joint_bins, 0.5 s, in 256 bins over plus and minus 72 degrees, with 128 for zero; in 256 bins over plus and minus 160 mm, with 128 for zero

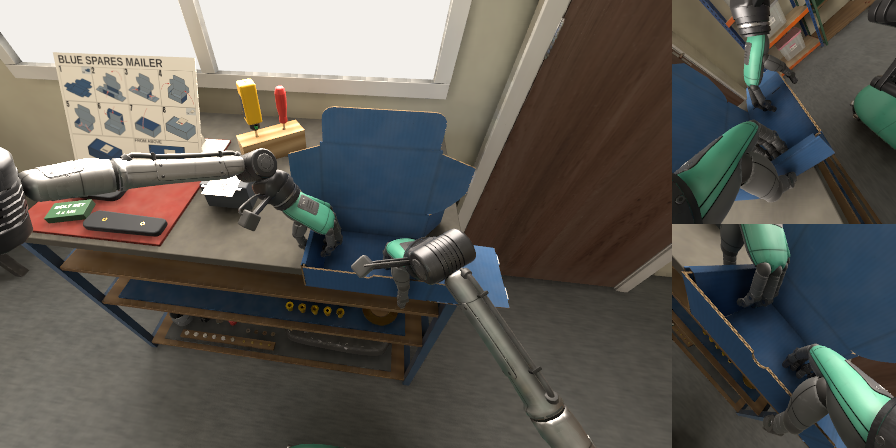R joints 18 14 -33 110 7 -81 22, 459 -54 781, -8 -4 -100, 96 25 -9, 78, tips 15 2 125, 21 93 125, 3 98 124, -12 89 122, -27 91 109. L joints 87 40 -106 80 122 -48 -68, 510 115 795, 0 4 -100, 0 100 4, 19, tips 15 -29 124, 21 -63 124, 4 -64 123, -12 -63 121, -28 -65 109. Torso joints 252. Base. Head 8 41. Camera 131 13 1304, 66 10 -74, 14 -99 -2

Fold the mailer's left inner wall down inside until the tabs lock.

128 128 128 128 128 128 128 202 128 128 128 128 128 128 128 128 128 128 128 128 128 128 128 128 130 129 129 128 127 127 4 128 128 128 128 129 127 128 128 128 128 128 128 128 128 128 128 128 128 128 128 128
